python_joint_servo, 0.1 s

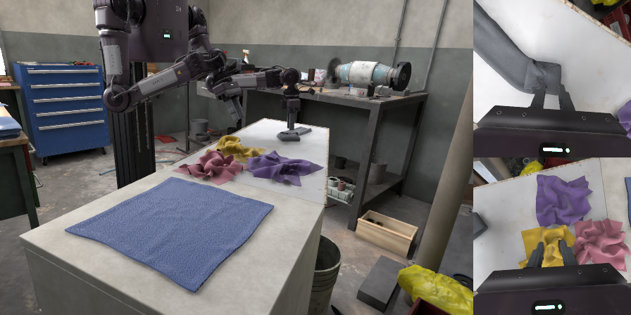R joints 4 9 -23 119 -36 -93 61, 473 -81 945, 48 0 -88, 0 -100 0, 33. L joints 24 0 -4 78 7 -97 27, 587 211 865, 7 0 -100, 50 -86 3, 25. Torso joints 785. Base. Camera 910 -1006 1160, -40 85 -34, 90 44 4
right.servo_j([0.065, 0.159, -0.396, 2.077, -0.636, -1.622, 1.057])
right.gripper.move(0.033)
left.servo_j([0.424, -0.002, -0.062, 1.355, 0.115, -1.701, 0.475])
left.gripper.move(0.025)
torso.move(0.785)
base.move(0.000, 0.000, 0.000)

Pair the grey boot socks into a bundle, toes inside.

left.servo_j([0.479, -0.009, -0.061, 1.229, 0.136, -1.694, 0.507])
